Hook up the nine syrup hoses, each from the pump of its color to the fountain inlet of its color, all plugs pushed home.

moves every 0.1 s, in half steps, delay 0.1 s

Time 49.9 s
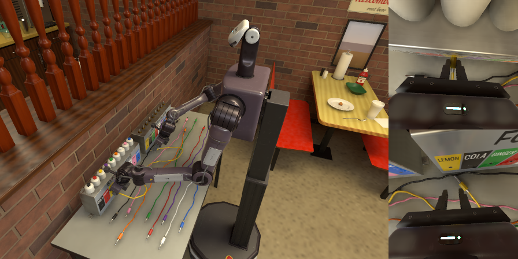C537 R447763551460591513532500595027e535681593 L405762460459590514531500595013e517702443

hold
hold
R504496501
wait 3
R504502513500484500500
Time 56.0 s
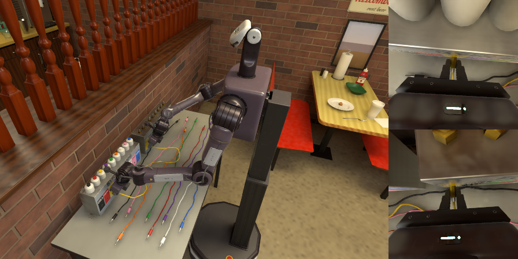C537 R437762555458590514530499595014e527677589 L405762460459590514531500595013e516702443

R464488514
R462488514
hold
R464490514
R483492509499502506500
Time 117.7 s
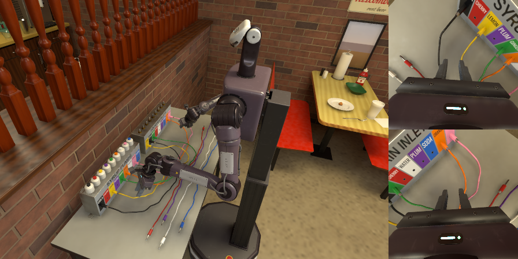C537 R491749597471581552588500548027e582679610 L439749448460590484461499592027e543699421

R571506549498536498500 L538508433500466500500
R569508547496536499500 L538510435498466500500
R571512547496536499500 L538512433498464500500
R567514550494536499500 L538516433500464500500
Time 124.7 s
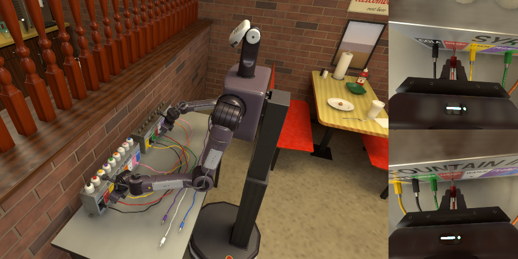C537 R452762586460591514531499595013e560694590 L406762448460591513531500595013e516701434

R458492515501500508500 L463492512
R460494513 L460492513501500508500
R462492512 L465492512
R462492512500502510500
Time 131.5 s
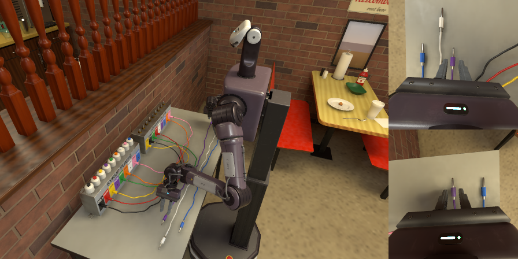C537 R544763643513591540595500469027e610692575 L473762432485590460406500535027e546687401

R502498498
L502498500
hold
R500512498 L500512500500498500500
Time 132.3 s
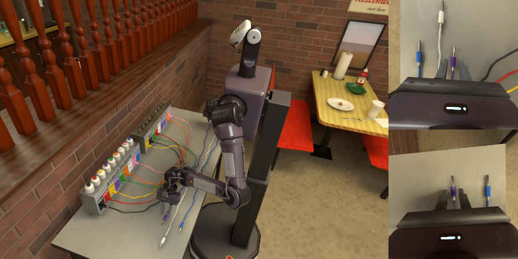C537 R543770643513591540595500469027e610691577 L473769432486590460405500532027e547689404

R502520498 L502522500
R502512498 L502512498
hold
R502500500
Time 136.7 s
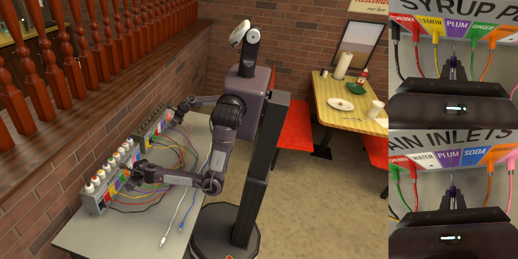C537 R467762605460591513531500595013e575692596 L422762467460590513531500595013e527702429

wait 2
R486496502 L487496504
R471494507 L471494511
R471496509 L469496511
R477498508 L477498508
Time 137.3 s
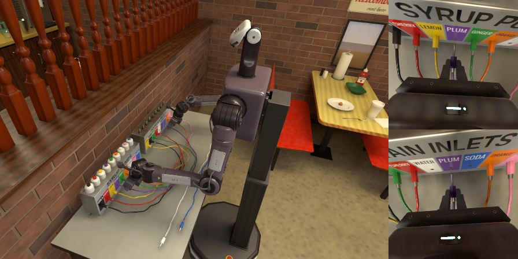C537 R464761606460591513531500595013e571692596 L419761468459590513531500595013e524702431

R481498505502500502500 L483498505
R481496505 L483496505
R477496508501500504500 L477496508501500504500
R469494509501500506500 L469496509501500506500
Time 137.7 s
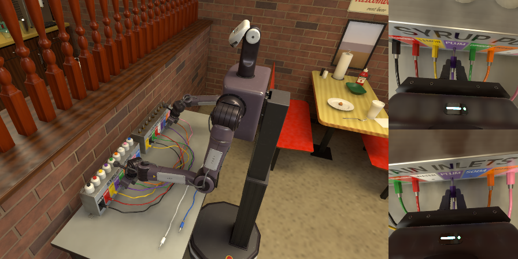C537 R459762608460591514531500595013e567692595 L414761469460591513531500595013e519701433

R463494512 L463494512503500508500
R465492512501500508500 L463492512
R465490512 L465492512503500508500
R465490512
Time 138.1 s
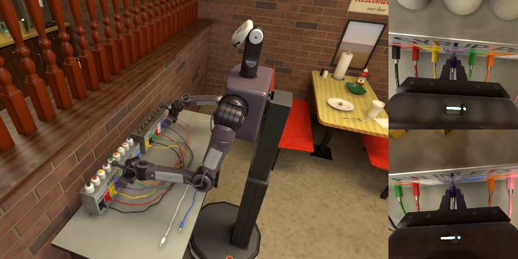C537 R457762608460590513531500595013e563692595 L411761470459590513531500595013e515700434

R463490510 L465492512
R467492509
R471492509 L471490509
L473490509
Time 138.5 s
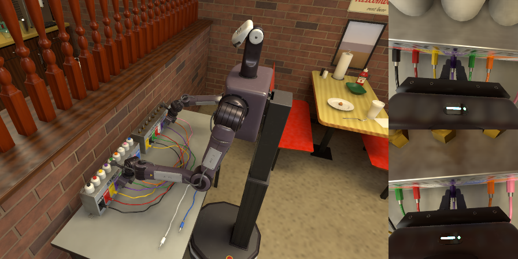C537 R455762609459590514531500595013e561691595 L410762471459590513531501595013e514700434

R475490508 L471490509
hold
R473490509 L471490509
R471490509 L469490511504500510500
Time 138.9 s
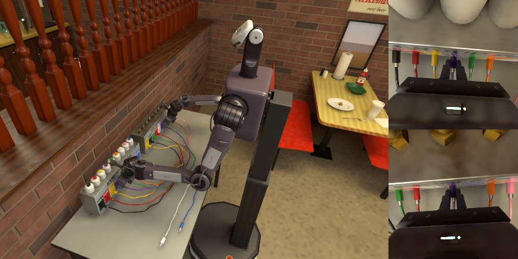C537 R455762609459590513531500595013e561691595 L409762471459590513531501595013e514700435

hold
R469490509502502510500 L469490511
L469490511
R467490511 L469490511
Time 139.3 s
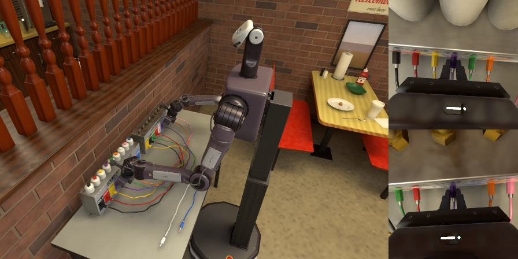C537 R455762609459590514531500595013e561691595 L409762471459590513532501595013e513700435

R465490512 L467490511
hold
R463488512 L465488512
hold
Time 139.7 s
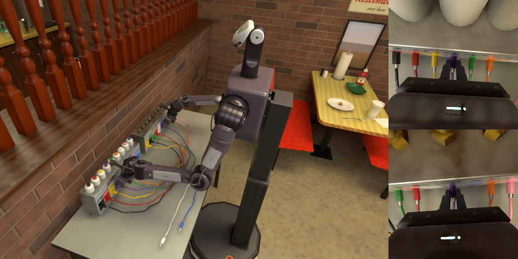C537 R455762609459590514531500595013e560691595 L409762471459590513532501595013e513700435

R462488512 L463488512
R460488513
L462490512
R458488513
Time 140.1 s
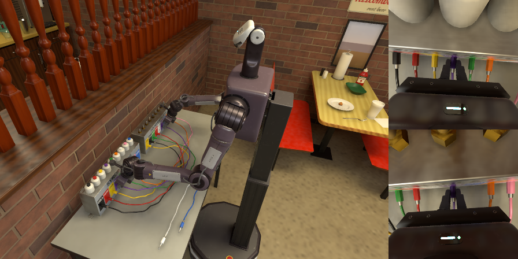C537 R455762609460590514531500595013e559691594 L409761471459590513532501595013e512700435

hold
R462490512 L467492511
R481494507501500506500 L487494504503500506500
R502498500500500502500 L506498499502500500500
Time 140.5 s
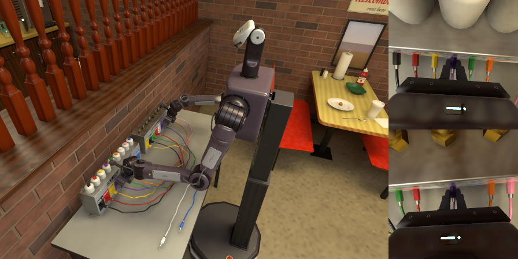C537 R455762609460591514531500595013e559691594 L408761471459590513532501595013e512700435

R506498499500500502500 L510500496
L510500496500500500500
hold
hold
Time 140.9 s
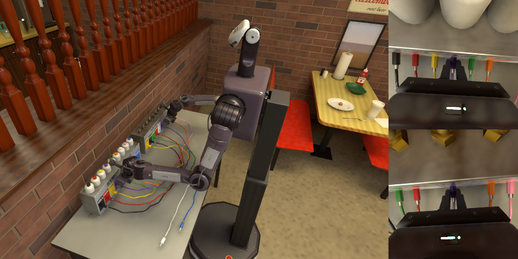C537 R455762609460591514531500595013e562692595 L408761471459590514532500595013e514700434

R500498500500500500500 L502498500
R500498500500500500514 L500498500500500500514
hold
L500498498
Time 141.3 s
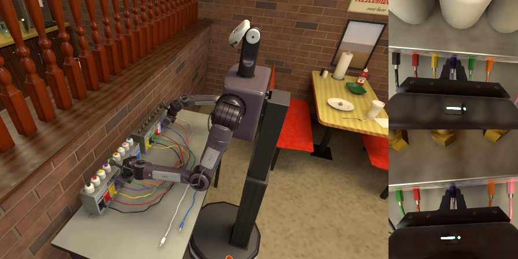C537 R455762609460591514531500595013e562692595 L408761471459590514532500595013e514700434

hold
hold
L502498500
R504496499 L504496499
R514482498500504500500 L513484494500496500500
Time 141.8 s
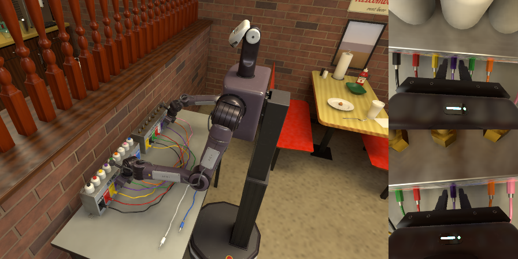C537 R455762609460591513531500595027e562692595 L408761471459590513532500595027e514700434

R530468495500512500500 L526468486500488500500
R552462493500522500500 L542460473500478500500
R568460495500532500500 L552462461500470500500
R578466495500536500500e559508490 L559468452500466500500
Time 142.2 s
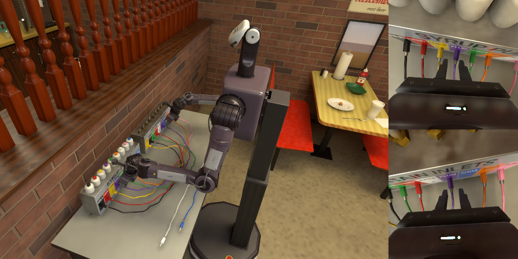C537 R462755608462591518543500590027e568693594 L415755467458590508520500598027e521702433

R583474496500536500500 L560474445500464500500
R585480500500536500500 L561480441500464500500
R587486502500536500500 L561486439500464500500
R587490502500536500500 L561490437500464500500
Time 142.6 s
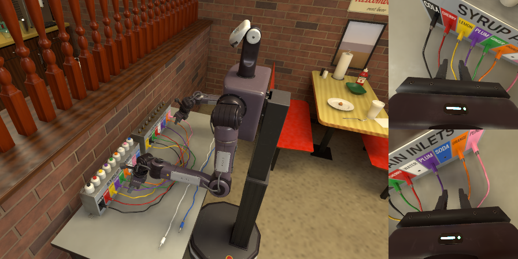C537 R481750608468590528566500575027e583694591 L428750454457590497493500600027e535702428

R587494502500538500500 L560494435500464500500
R589498501500538500500 L560498435500464500500
R590500503500536498500 L558500436500464500500
R588502506500536498500 L558502436500464498500
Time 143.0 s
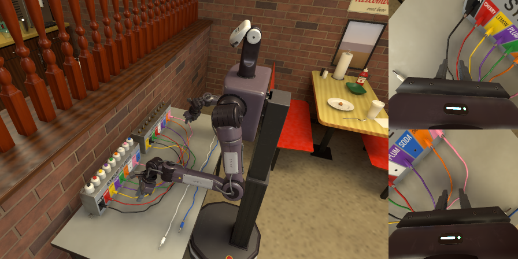C537 R500749608477591535584501554027e599692586 L441748440459590486466499594027e548699422

R588504504502536500500 L558504436500466498500
R590506503502536500500 L558508436500464500500
R590510503500536500500 L558510436500464500500
R588514504500536500500 L558512434500464500500
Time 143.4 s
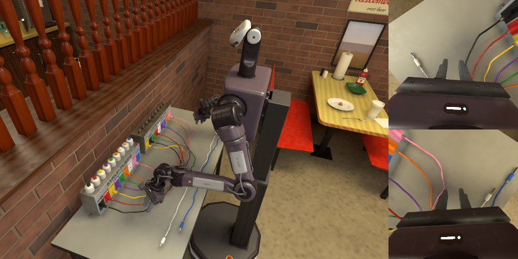C537 R520750609488591541596500528027e613686585 L454750426465591476441499581027e559694418

R586516504500536500500 L558516434500464500500e537476488
R586520506500536500500 L556520436498464500500e533478490
R584522504500536500500 L553524439498466498500e529486503
R578528505500536500500 L549530443500464498500e522492509
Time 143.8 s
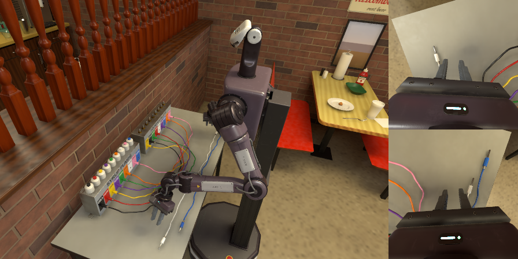C537 R539754610499591542600501501027e624677584 L466754412473590467422500562027e568689416

R566534505500536500500 L542534450500464500500e511496506
R545534503500536498500 L529534467500464500500e496502499
R524530500500534498500 L515528481500468500500
R508516499502522500500 L505516491500480500500
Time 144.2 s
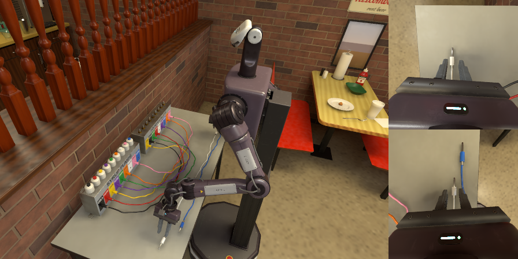C537 R551761611511591540596500474027e628675580 L474761403483591461408500539027e570689418

hold
R500500500500500500500
hold
R502498500
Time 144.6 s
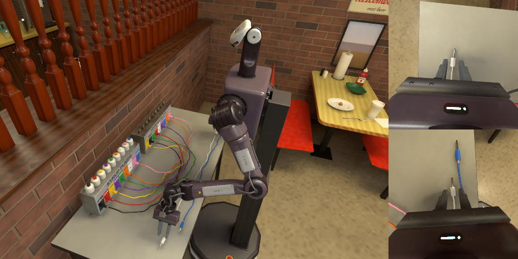C537 R551763611514591540595500467027e626676579 L474762402486591460406500533027e568689417

R500502500 L500504500
R500522500 L500522500500502500500
R498540500e484504525 L500540502500504500500
R498542500e482506525 L500542502500506500500
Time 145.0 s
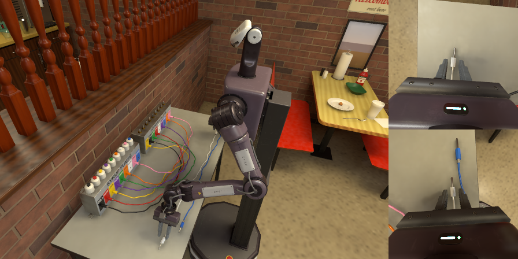C537 R551766611514591540595500468027e625677580 L474766402485591460406500534027e568690418

R500534500 L500534502
R502526498 L500524500500502500500
R502516500 L500516498
R502508500 L502510500
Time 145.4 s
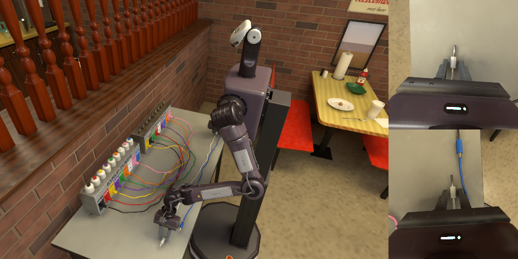C537 R551773611514591540595500468027e622678584 L474773402485591460407500536027e566691418

hold
L502500500
R500500498500500500473 L502500500500500500473
hold
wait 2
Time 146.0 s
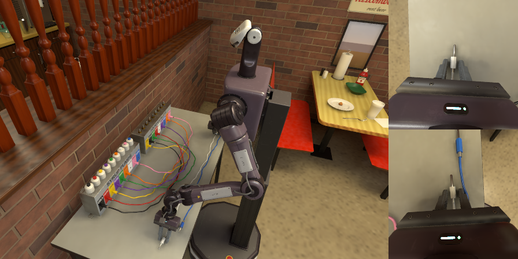C537 R551774611514590540595500468027e622678585 L474774402484590460407500537027e566691418

hold
hold
R500498500 L498496500
R492486501500496500500 L493482505500504500500
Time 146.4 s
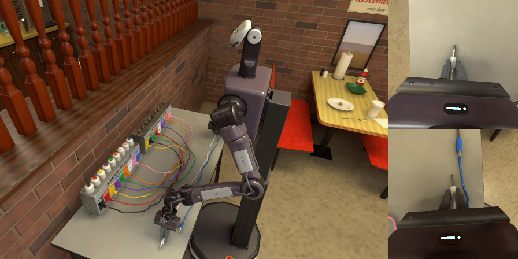C537 R551774611514590540595500468013e622678585 L474774402485591460407500536013e566691418

R484470503500488500500 L486466512500512500500
R472456501500478500500 L478452526500522500500
R459450499500468500500 L471444543500530500500
R444448495500464500500 L468446562500534500500
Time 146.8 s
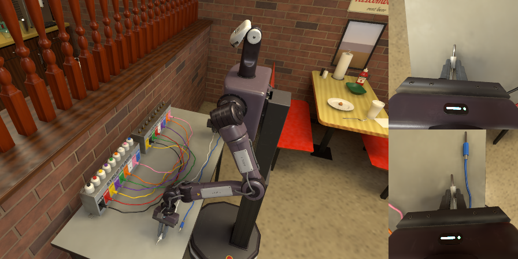C537 R547768611510591541597500477013e622677585 L471767406481590462411500545013e566690416

R434452491500464500500 L466454575500534500500
R427458486500464500500 L465462583502534500500
R424466482500464500500 L466470587502534500500
R424472480500464500500 L468476590500536500500
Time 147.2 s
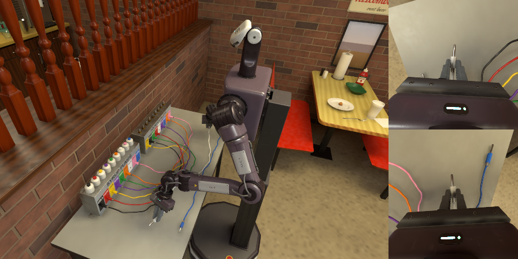C537 R533757609498590543600500504013e619679588 L463756422472591468425500566013e562689410

R421476479500464502500 L469480592500536500500
R421482477498464502500e453528508 L469484594502534500500
R421488479498464500500e448530507 L471490594502534500500
R419492479500464500500e446528503 L471494594502536500500
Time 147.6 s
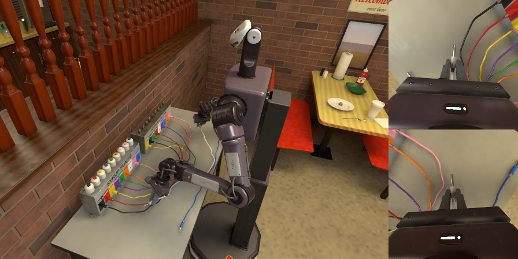C537 R516752605486590540595500531013e610684590 L456752442465591477446501584013e550690406

R419494475500464500500e444526503 L471494594500536500500
R421498475500464500500 L471498594500534500500
R421500477500464500500 L471502592502534502500
R421506477498464502500 L471506592502536500500
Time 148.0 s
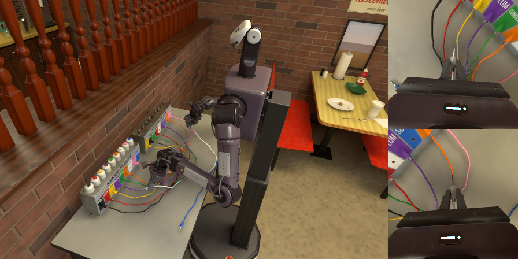C537 R497751600477591535583499556013e597690592 L449751463460591486470501595013e538694410

R421510479498464502500 L471508592502536500500
R422514481500464500500 L467512593502534500500e451520549
R424518482500464500500 L466520589500534500500e449516549
R429526485500464500500 L462526577500534500500
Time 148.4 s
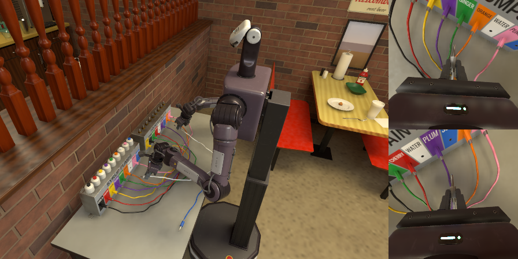C537 R479754596468591527564500577013e584693593 L442754484458591498496500600013e528698419

R440530492500464502500 L464530567502536500500
R457526497498464502500 L473528545502536502500
R476520500498466500500 L482522523502532502500
R490510500500478500500 L491512506500518500500
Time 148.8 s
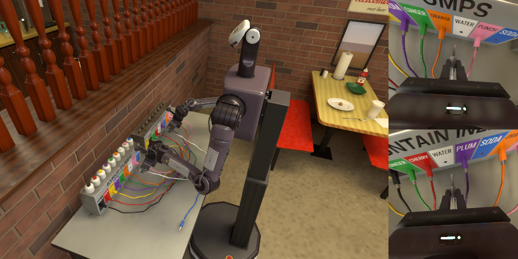C537 R465760594461591517540500592013e573692596 L434760498459591509523500597013e521701429

L498504498500506500500
hold
L502498498
hold
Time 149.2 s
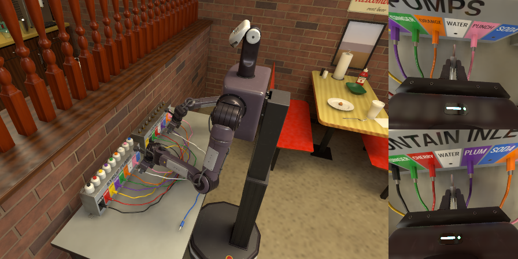C537 R464762594460591513531500595013e571691597 L433762499460591513532500595013e520701430

hold
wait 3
R484498503 L487494504
R467496509 L471494511
R467496509 L471496511
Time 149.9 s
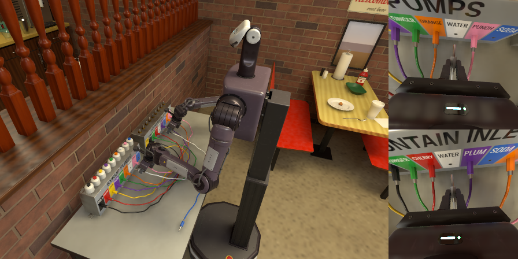C537 R463762595460591513531500595013e570691597 L432762500460591513531500595013e519701431

R477498506 L477498508
R483498505 L483498505
R481496507 L483496505
R475496508503500504500 L475496508503500504500
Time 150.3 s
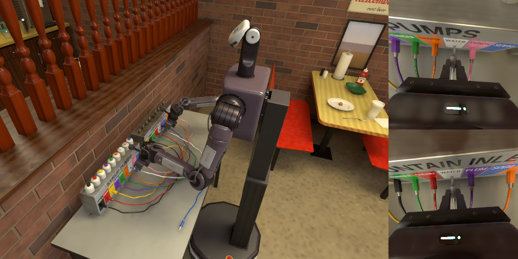C537 R456762597460591513531500595013e564692595 L426762502460591513531500595013e515701435

R467494511503500506500 L469494509503500506500
R460492513501502508500 L463492512503500508500
R460492513501502508500 L462492512
R462490512e483490507 L467490511503500508500
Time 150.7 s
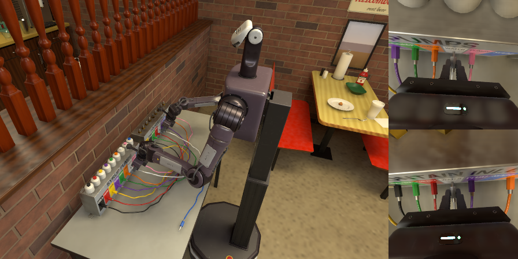C537 R453762597460591514531499595013e560691595 L422762503460591513532500595013e512700438

R462490512 L465490512
R462490512
R462490512 L463492512
R460490513
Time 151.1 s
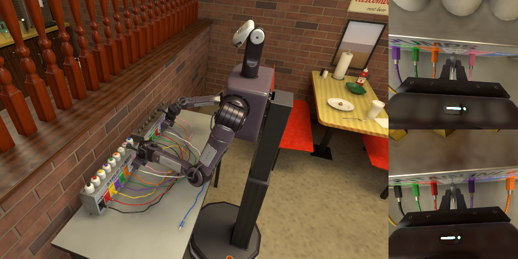C537 R453762598461591514530499595013e558690595 L422762503460591512532501595013e511700439

R460490513502502512500 L462490512
R458490513
L463490512
R460490513 L463490512506500511500
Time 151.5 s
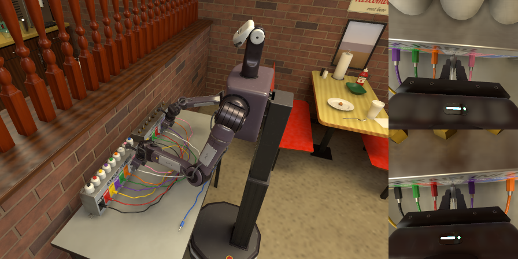C537 R452762598460591514530499595013e557690595 L421762503460591512532501595013e510699440

R460490513 L463490512
R460488513
R460488513 L463488512
R458488513500502512500 L463488512
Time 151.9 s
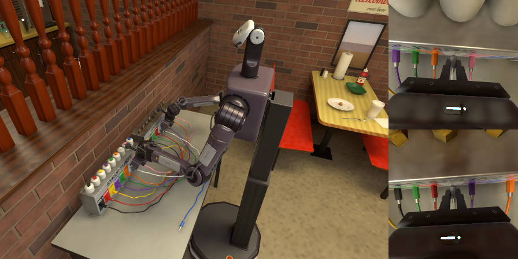C537 R452762598460591514530498595013e556690595 L421762503459590513532501595013e509699440

L463488512
R460488513 L463488512
R458488513 L462488512
hold
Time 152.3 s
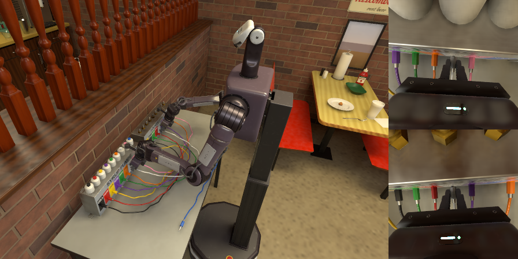C537 R451762598460591514530499595013e556690595 L420762504460591513532501595013e509699440

R458488513502502512500 L463488512
L463488512
R458488513 L462488512
hold
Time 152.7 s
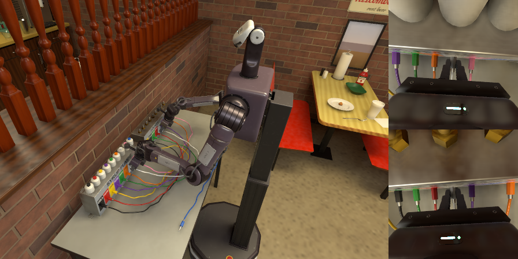C537 R451762598460590514531499595013e556690595 L420762504460591513532501595013e509699441

R458488513 L460488513
hold
R463488512 L463490512
R483492505499502506500 L483492507505498505500
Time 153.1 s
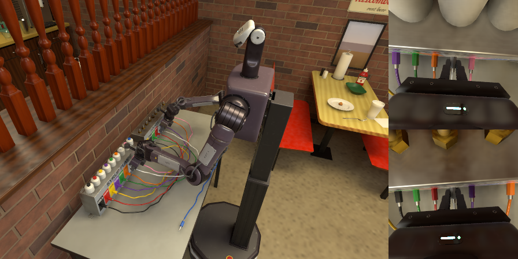C537 R450762599460590514531499595013e555690594 L420762504460591513532501595013e508699441

R502496500498502502500 L504496499502498500500
R506496499 L508498497
R506498499500500502500
hold
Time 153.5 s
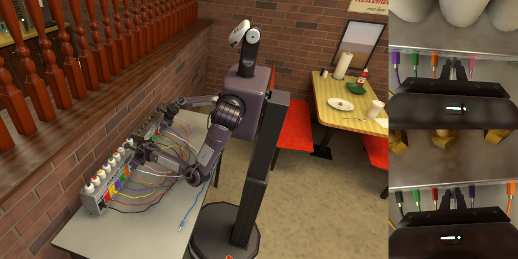C537 R450762598460591513531500595013e558691595 L420762504460591513532500595013e511700439

hold
hold
hold
L510498498
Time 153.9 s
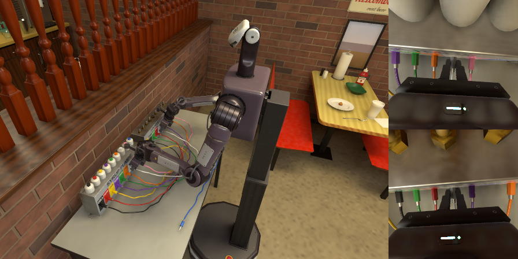C537 R450762598460591513531500595013e558691595 L420762504460591513531500595013e511700439

L512498498
hold
hold
R494494503501500504500
